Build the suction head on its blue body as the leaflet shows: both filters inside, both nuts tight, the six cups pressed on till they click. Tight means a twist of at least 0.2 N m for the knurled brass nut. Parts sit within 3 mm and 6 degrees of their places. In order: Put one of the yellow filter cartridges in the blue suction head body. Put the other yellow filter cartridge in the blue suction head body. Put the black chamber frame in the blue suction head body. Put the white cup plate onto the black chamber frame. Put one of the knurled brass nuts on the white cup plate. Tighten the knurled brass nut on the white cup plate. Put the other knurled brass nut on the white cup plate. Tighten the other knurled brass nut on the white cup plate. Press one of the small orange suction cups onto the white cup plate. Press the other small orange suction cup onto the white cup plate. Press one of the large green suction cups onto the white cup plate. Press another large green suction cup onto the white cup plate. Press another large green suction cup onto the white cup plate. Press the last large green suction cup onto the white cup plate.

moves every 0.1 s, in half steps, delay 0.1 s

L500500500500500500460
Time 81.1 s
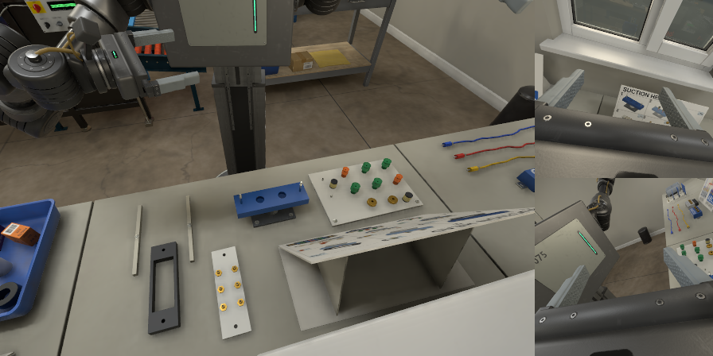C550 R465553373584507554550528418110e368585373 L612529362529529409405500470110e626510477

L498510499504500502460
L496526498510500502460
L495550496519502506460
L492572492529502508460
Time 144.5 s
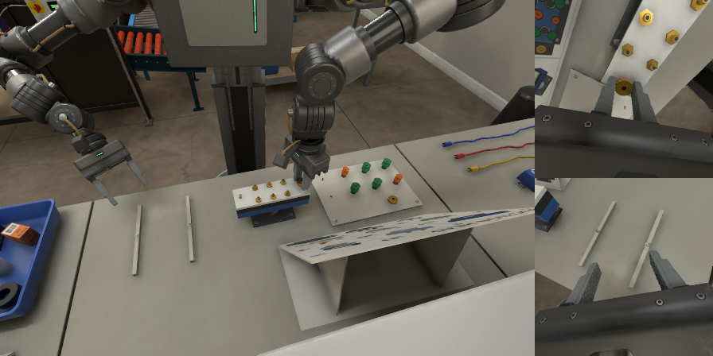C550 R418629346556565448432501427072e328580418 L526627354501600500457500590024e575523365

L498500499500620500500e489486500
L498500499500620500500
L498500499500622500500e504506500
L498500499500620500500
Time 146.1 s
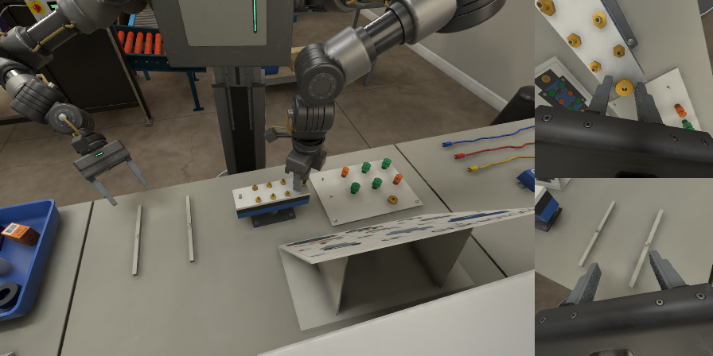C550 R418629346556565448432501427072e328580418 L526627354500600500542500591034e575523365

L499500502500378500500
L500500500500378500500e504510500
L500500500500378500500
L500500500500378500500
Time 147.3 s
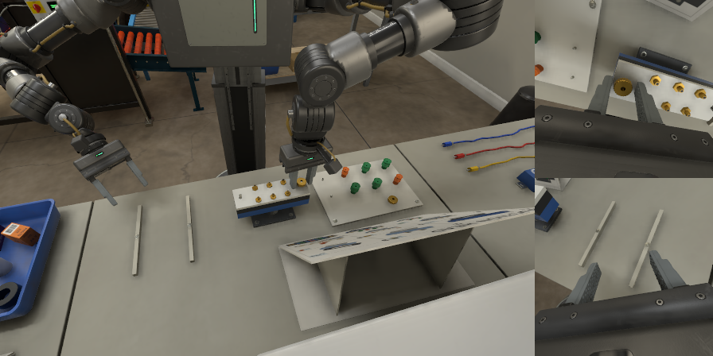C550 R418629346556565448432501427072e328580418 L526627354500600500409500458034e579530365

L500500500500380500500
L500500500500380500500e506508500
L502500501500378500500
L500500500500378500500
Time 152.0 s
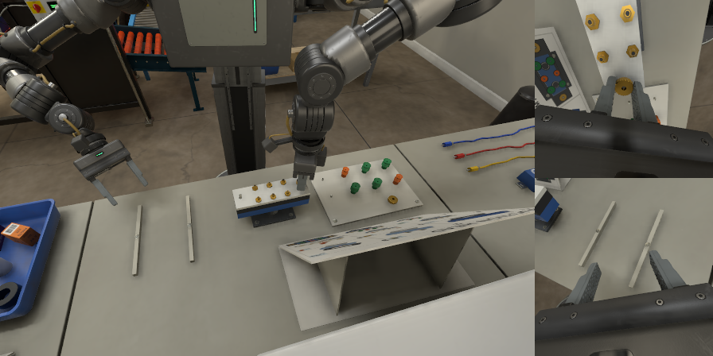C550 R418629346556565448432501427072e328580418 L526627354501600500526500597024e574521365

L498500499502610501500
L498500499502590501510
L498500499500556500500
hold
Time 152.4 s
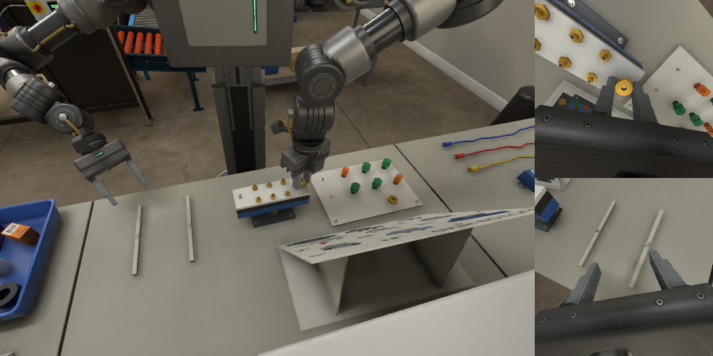C550 R418629346556565448432501427072e328580418 L526627354500600500583500555024e574521365

hold
L501500503500494500500
L501500503500468500500
L502500501500436500500e500500500
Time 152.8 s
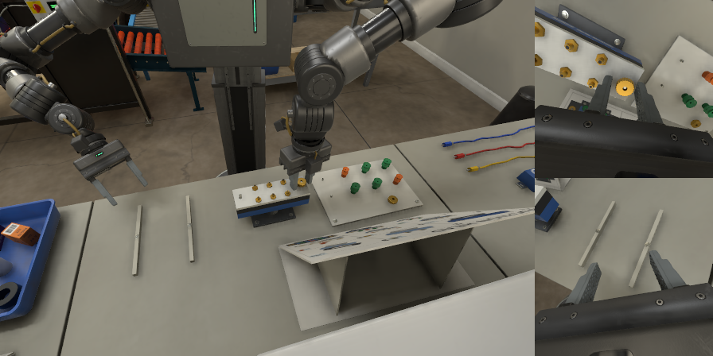C550 R418629346556565448432501427072e328580418 L526627354500600500588500547034e574521365

L500500500500406500500
L500500500500390500500
L500500500500382500500
L500500500500378500500
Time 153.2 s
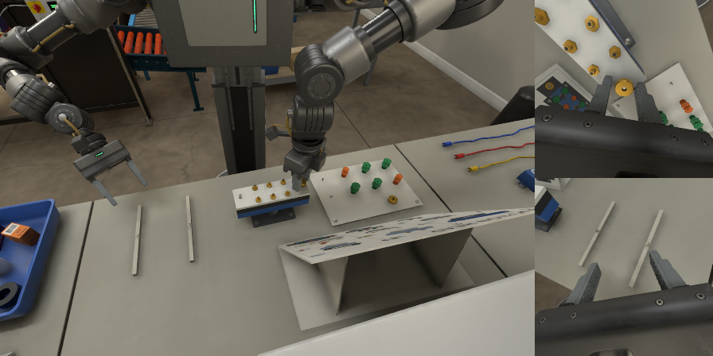C550 R418629346556565448432501427072e328580418 L526627354501600500551500586034e575522364

L500500500499380502500e506510500
L500500500500378500500
L500500500500378500500
L500500500500378500500
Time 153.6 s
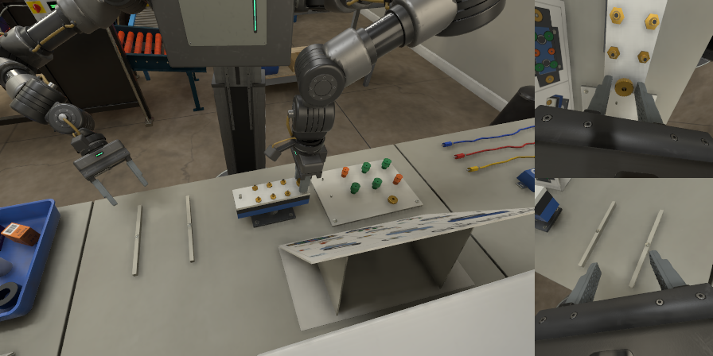C550 R418629345556565448432501427072e328580418 L526627354500600500473500596034e576525365

L500500500498380499500e506510500
L502500501498378499500
L499500502500378500500
L500500500500378500500
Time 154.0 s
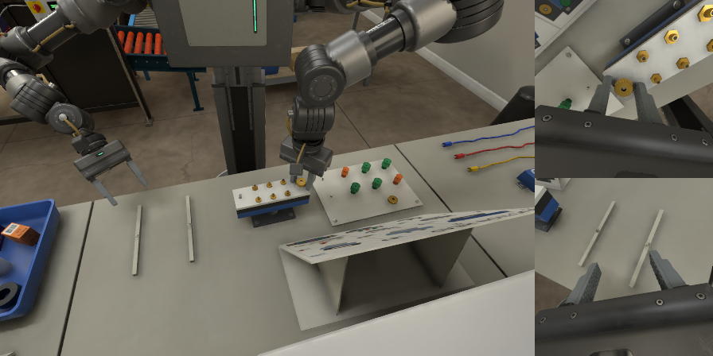C550 R418629346556565448432501427072e328580418 L526628354500600500412500547034e577527365

L500500500500378500500e504510500
L500500500500378500500
L500500500500378500500
L499500502500378500500e506508500
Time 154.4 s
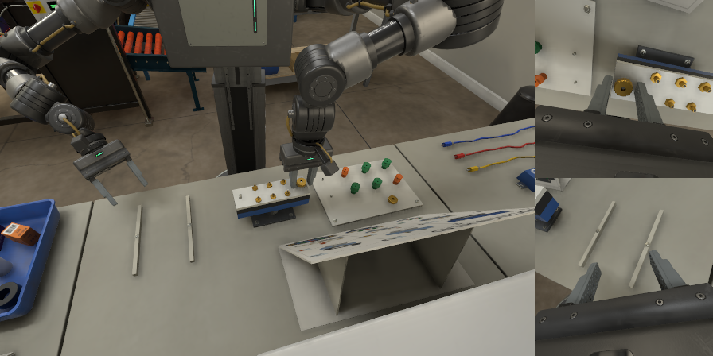C550 R418629345556565448432501427072e328580418 L526627354500600500406500467034e579530365

L500500500500380500500
L500500500500378500500
L500500500500378500500
L500500500500378500500e500508500
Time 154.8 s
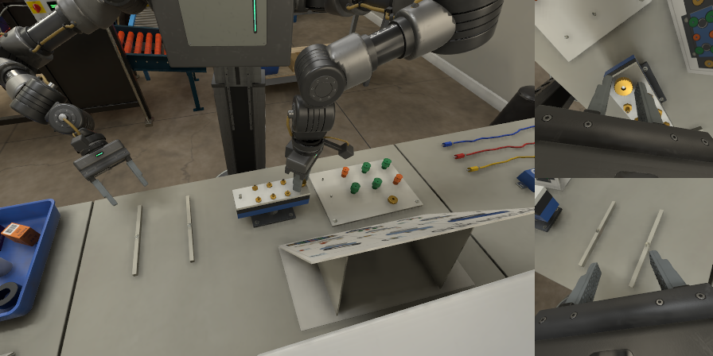C550 R418629346556565448432501427072e328580418 L526628354500600500459500409034e580532365

L500500500500380500500
L500500500500380500500
L500500500500378500500e500492500
L502500501500378500500e494484500
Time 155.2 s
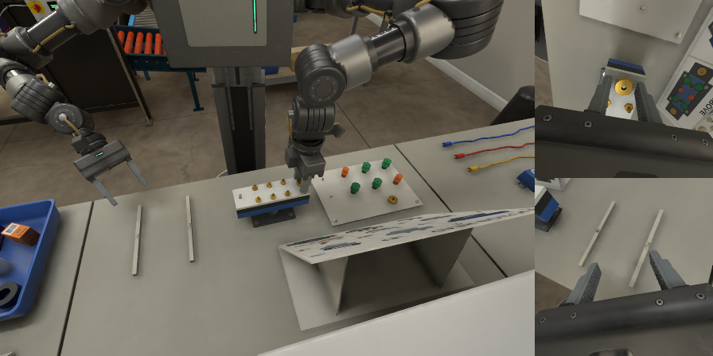C550 R418629346556565448432501427072e328580418 L526628354500600500537500407034e581534365

L500498500500392500500
L499500502500410500500
L500500500500446500500
L500500500500476500500
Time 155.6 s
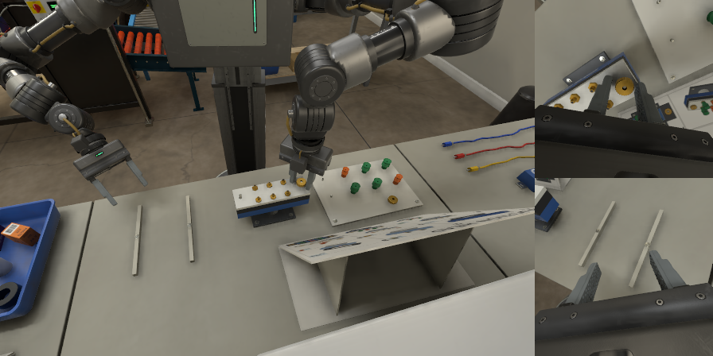C550 R418629346556565448432501427072e328580418 L526627354500600500587500450034e580533365

hold
L500500500500500500465
hold
hold
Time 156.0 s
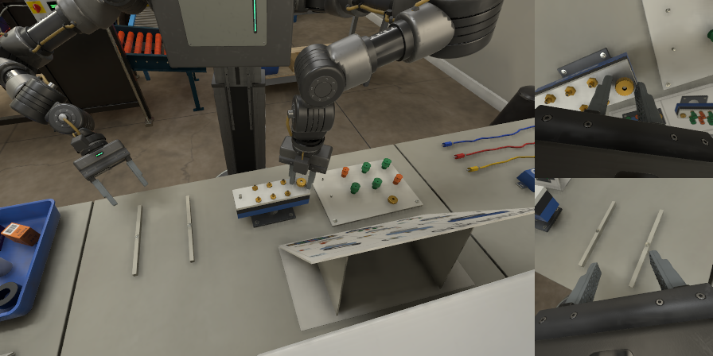C550 R418629346556565448432501427072e328580418 L526628354500600500594500466034e580533365

hold
hold
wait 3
L499500502500532500500
L499500502500566500500
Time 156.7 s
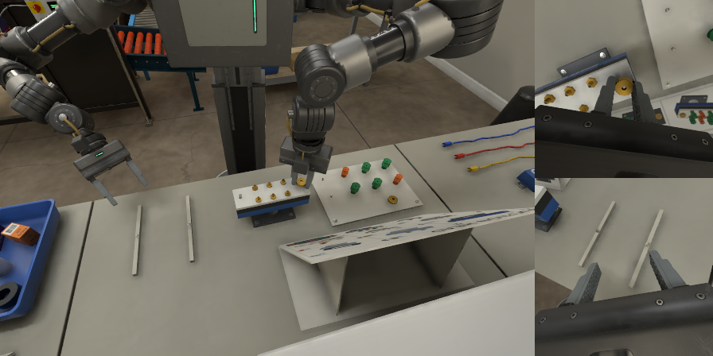C550 R418629346556565448432501427072e328580418 L526628354500600500594500465025e580533365

L499500502500596500500e494488500
L499500502500610500500
L500500500500620500500
L500500500500622500500e496484500
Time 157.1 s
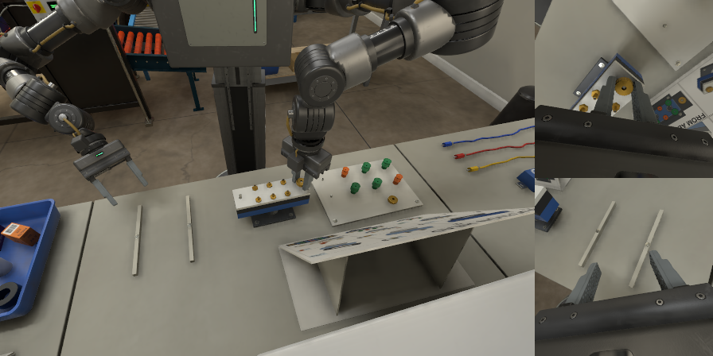C550 R418629345556565448432501427072e328580418 L526628354500600500569500428025e579532365

L500500500500622500500
L500500500500620500500
L500500500501622498500
L500500500501622498500e490484498
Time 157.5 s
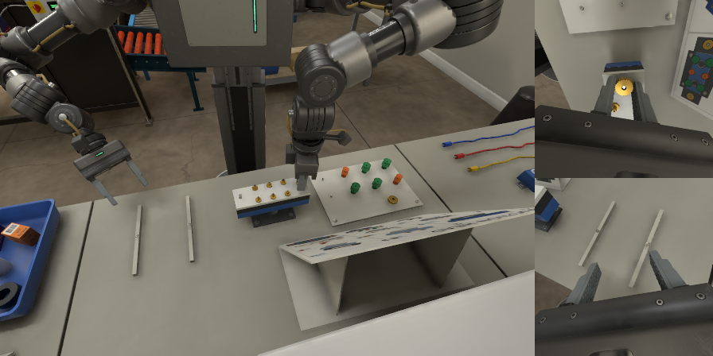C550 R418629346556565448432501427072e328580418 L526628354500600500485500401025e579529365

L501500498500620500500
L501500498500620500500
L501500498500622500500
L501500498500622500500e487486499
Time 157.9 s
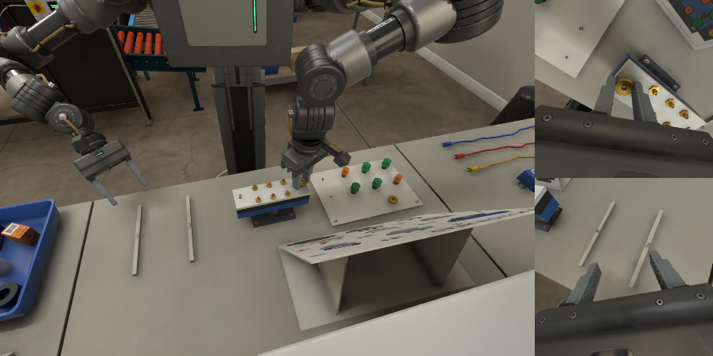C550 R418629346556564448432501427072e328580418 L526628354500600500418500443025e578527365

L501500498501622498500
L499500497500620500500
L499500497500622500500
L499500497500622500500e487486499
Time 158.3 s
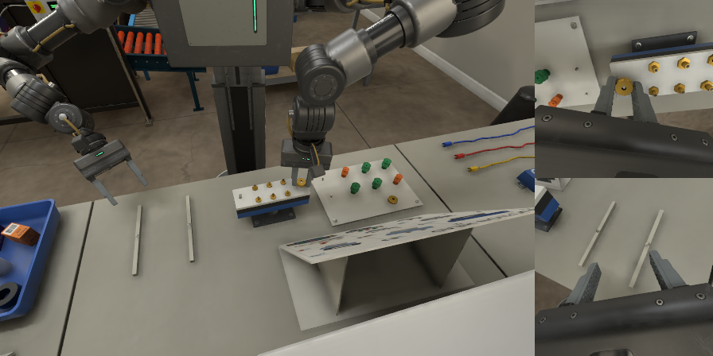C550 R418629346556565448432501427072e328580418 L526628354500600500402500520025e576525365

L499500497500622500500
L499500497500622500500
L498500499500622500500
L498500499500620500500
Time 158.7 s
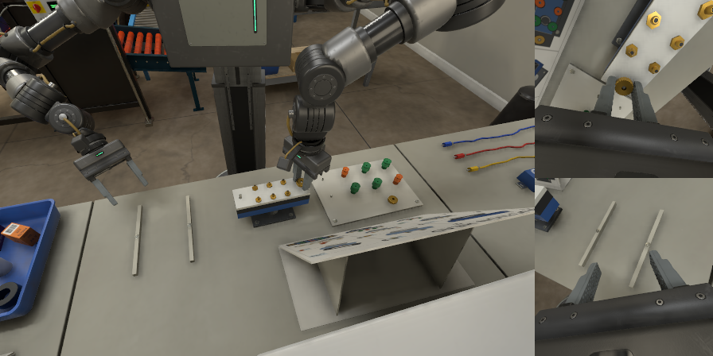C550 R418629346556565448432501427072e328580418 L527628354500600500448500585025e575522365

L498500499500620500500e498502499
L498500499500622500500
L498500499500622500500
L498500499500620500500
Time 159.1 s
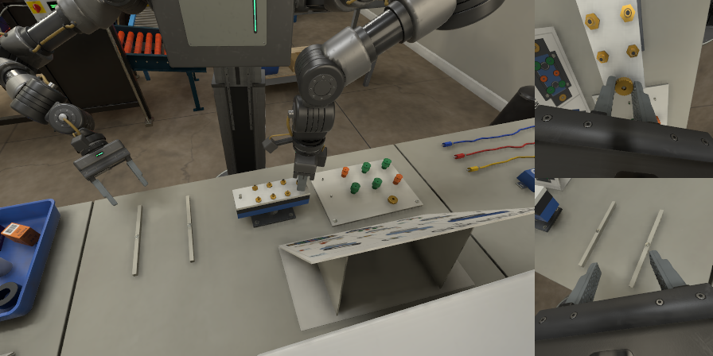C550 R418629346556565448432501427072e328580418 L527628354501600500525500597025e575522365

L497500501500610500500
L497500501500590500510
L497500501500556500509
hold
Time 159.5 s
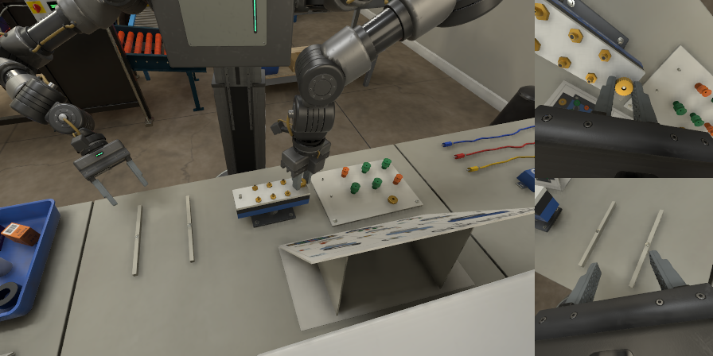C550 R418629345556565448432501427072e328580418 L526628354500600499583500555025e574521365

hold
L500500500500494500500
L502500501500468500500
L502500501500436500500e500500500
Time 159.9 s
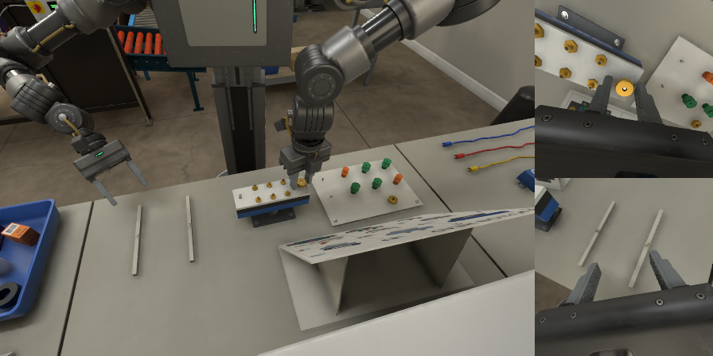C550 R418629346556565448432501427072e328580418 L526628354500600499588500547034e574521365

L500500500500406500500
L500500500500390500500
L500500500500382500500
L500500500500380500500
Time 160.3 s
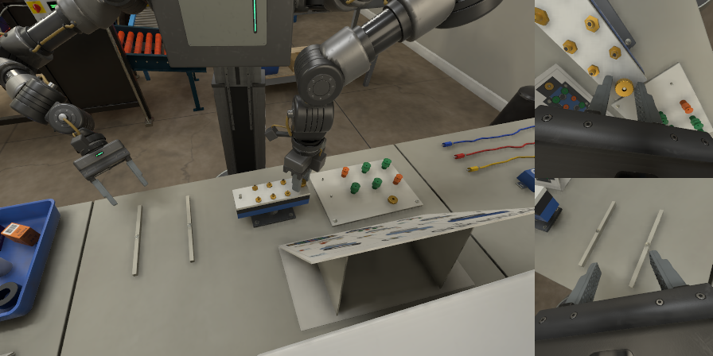C550 R418629346556565448432501427072e328580418 L526628354500600500551500586034e574522364

L500500500500378500500e504510500
L500500500500380500500
L500500500498378499500
L500500500498378499500
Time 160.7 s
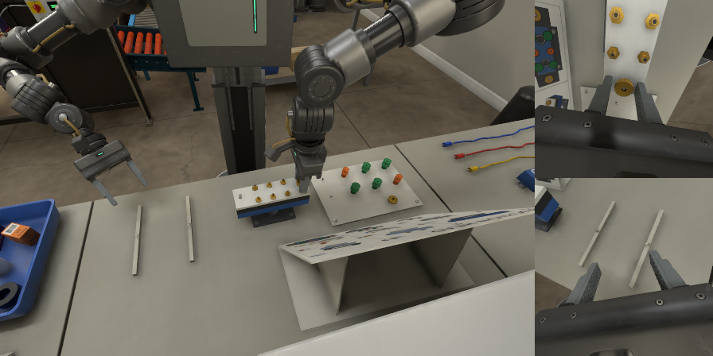C550 R418629346556565448432501427072e328580418 L526628354500600500473500596034e576524364

L500500500500378500500e511512500
L502500501499378502500
L502500501500378500500
L499500502500378500500e506510500
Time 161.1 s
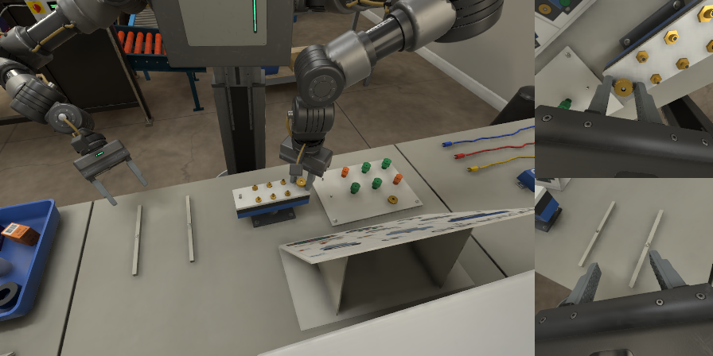C550 R418629345556565448432501427072e328580418 L526628354500600500411500546034e577527365

L500500500500380500500
L498500499498378499500
L500500500500380500500e500510500
L500500500500380500500
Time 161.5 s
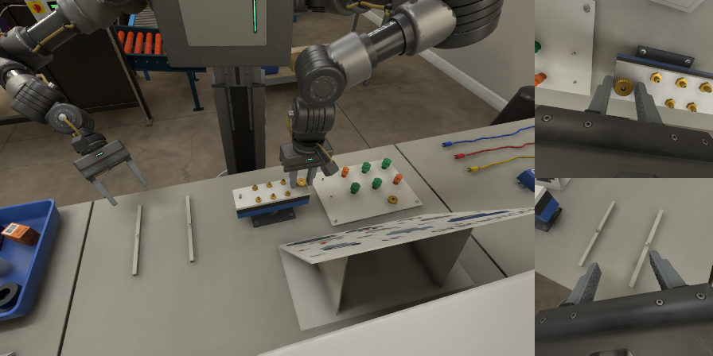C550 R418629346556565448432501427072e328580418 L526628354500600500403500477034e579530365

L500500500500378500500
L500500500500378500500
L502500501500378500500e506510500
L500500500500380500500
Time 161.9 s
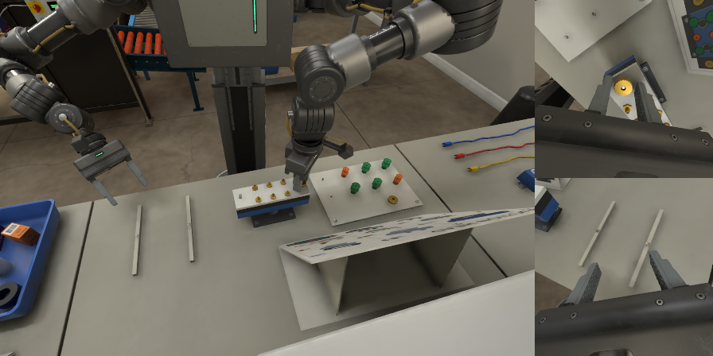C550 R418629346556565448432501427072e328580418 L526628354500600500450500414034e579532365

L500500500500378500500
L500500500500378500500e506510500
L500500500500380500500
L501500503500382500500e496486500
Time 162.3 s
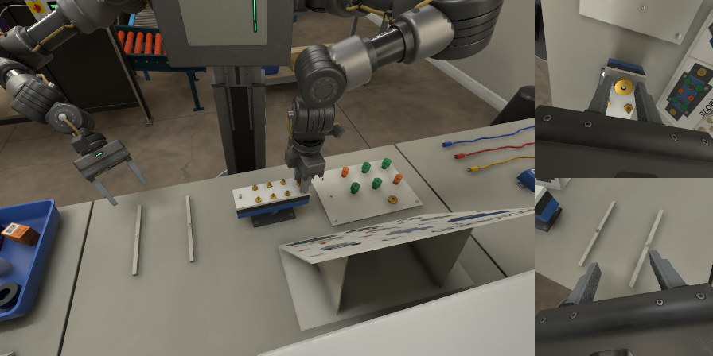C550 R418629346556565448432501427072e328580418 L526628354500600500538500407034e580534365

L499500502500392500500
L500498500500408500500e496486500
L500500500500444500500
hold
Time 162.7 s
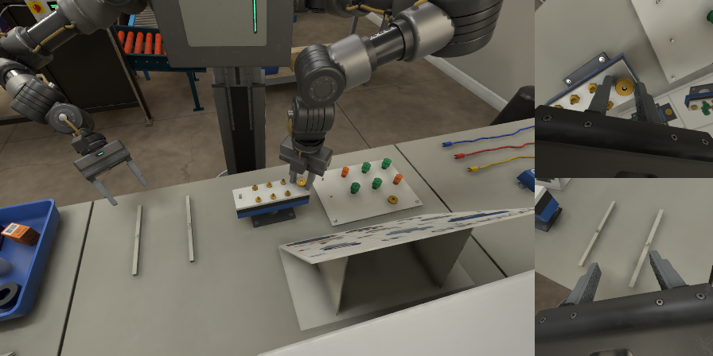C550 R418629346556565448432501427072e328580418 L526628354500600500590500455034e580533365

L500500500500496500500
L500500500500500500466
hold
hold
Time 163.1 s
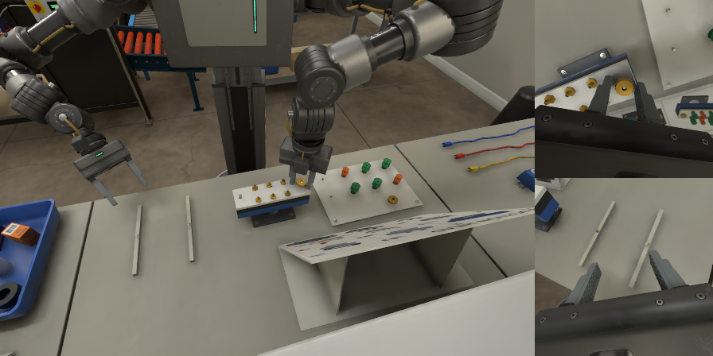C550 R418629346556565448432501427072e328580418 L526628354500600500594500465034e580533365

hold
hold
hold
L499500502500532500500
L499500502500566500500
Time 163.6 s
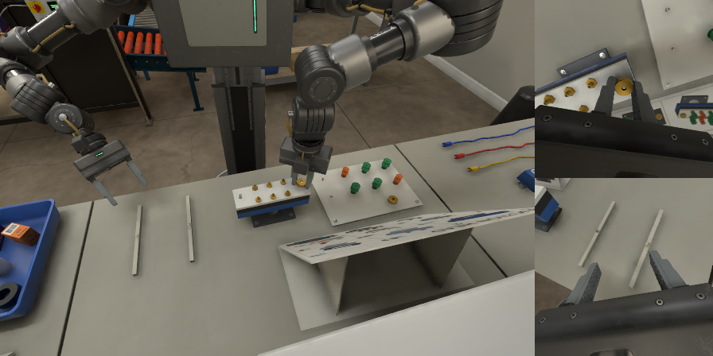C550 R418629345556565448432501427072e328580418 L526628354500600500594500465024e580533365

L499500502500596500500
L499500502500610500500e494488500
L500500500500620500500
L500500500500622500500
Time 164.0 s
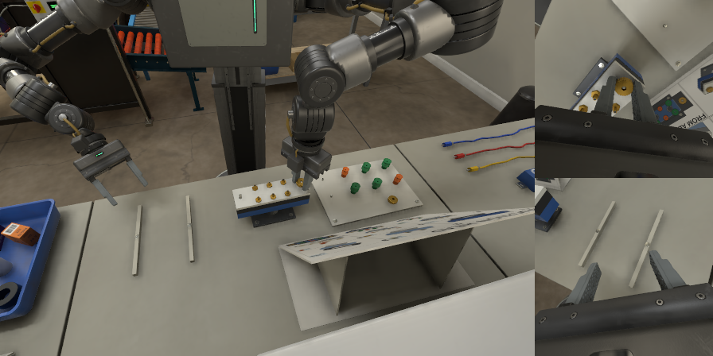C550 R418629345556565448432501427072e328580418 L526628354500600500562500421024e579532365

L500500500500620500500
L500500500501620498500e490484498
L500500500501622498500
L500500500501622498500
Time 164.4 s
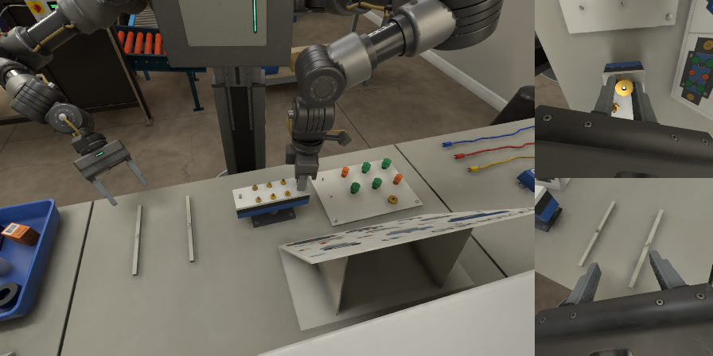C550 R418629346556565448432501427072e328580418 L526628354500600500495500400024e579530365

L501500498500620500500
L501500498500620500500e489484500
L501500498500622500500
L501500498500622500500
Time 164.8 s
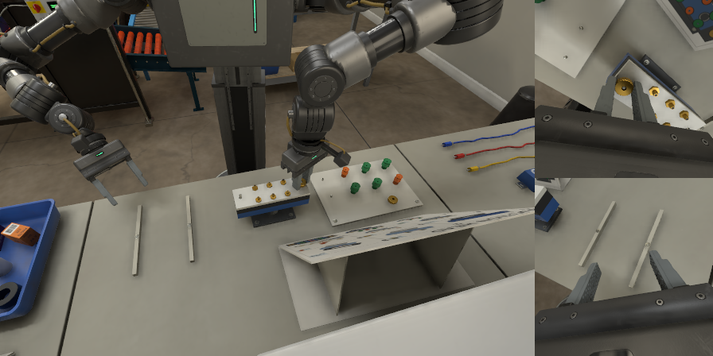C550 R418629346556565448432501427072e328580418 L526628354500600500418500442024e577527365

L501500498500622500500
L499500497500622500500e487484499
L499500497500622500500
L499500497500622500500
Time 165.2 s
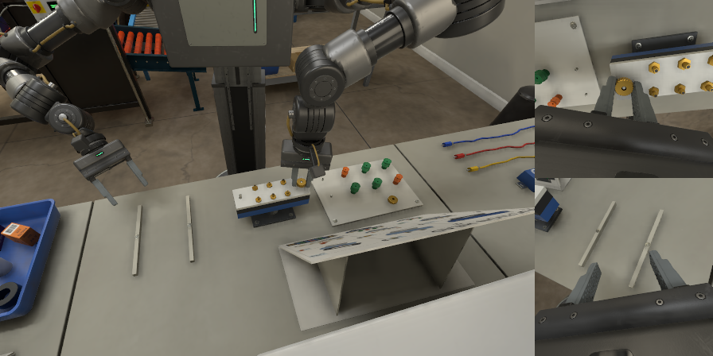C550 R418629346556565448432501427072e328580418 L526628354500600500402500520024e576525365

L499500497500622500500
L499500497500620500500
L498500499500620500500
L498500499500622500500e498500499
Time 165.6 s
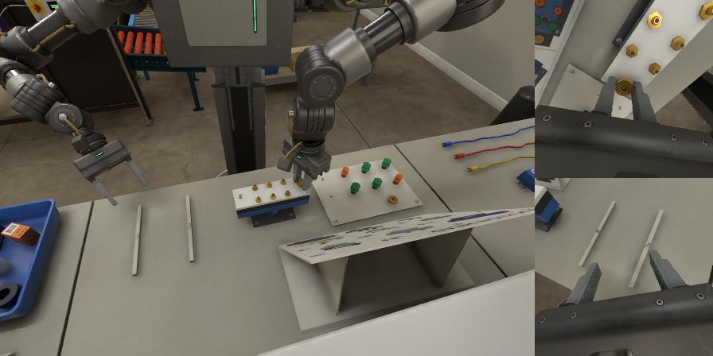C550 R418629346556565448432501427072e328580418 L527628354500600500447500585024e575522365

L498500499500622500500
L498500499500622500500
L498500499500622500500
L498500499500620500500
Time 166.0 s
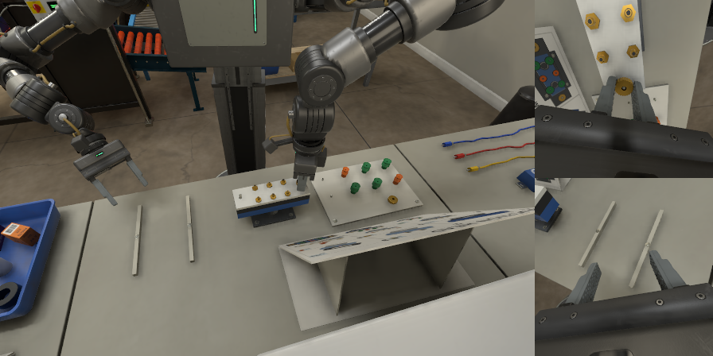C550 R418629346556565448432501427072e328580418 L527628354501600500525500597024e574522364

L497500501500608500500
L497500501500590500510
L497500501500556500500
hold
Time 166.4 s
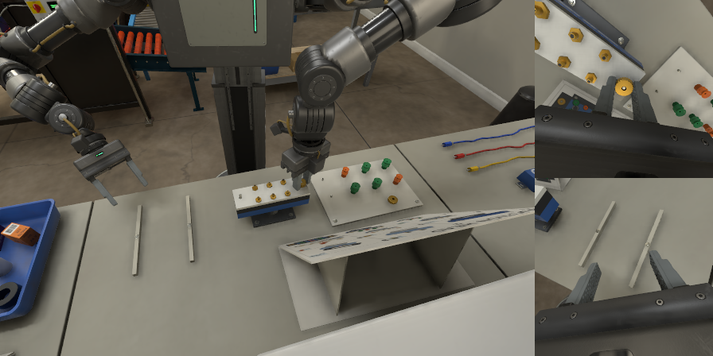C550 R418629345556565448432501427072e328580418 L526628354500600499583500556024e574521365

hold
L500500500500494500500
L502500501500468500500e500500500
L502500501500438500500
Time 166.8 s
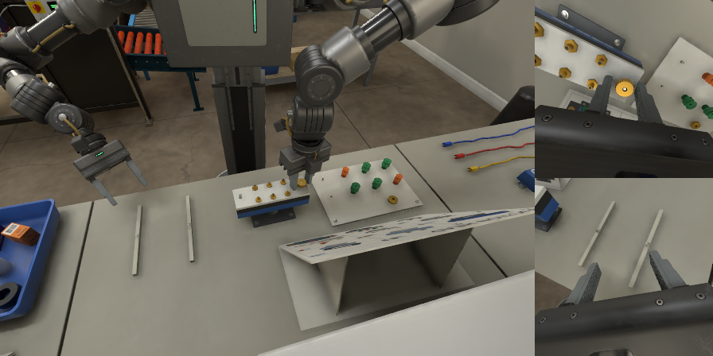C550 R418629346556565448432501427072e328580418 L526628354500600499588500548034e573521364

L500500500500408500500
L500500500500392500500e504508500
L500500500500382500500
L500500500500380500500
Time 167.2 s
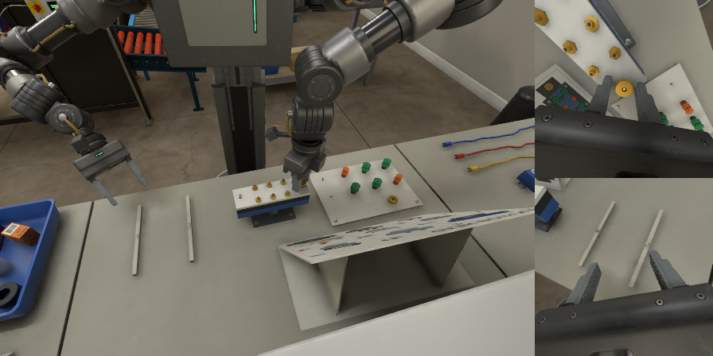C550 R418629346556565448432501427072e328580418 L526628354500600500551500586034e574522364

L500500500499380502500
L502500501499380502500e508512501
L502500501500382500500
L500500500500382500500
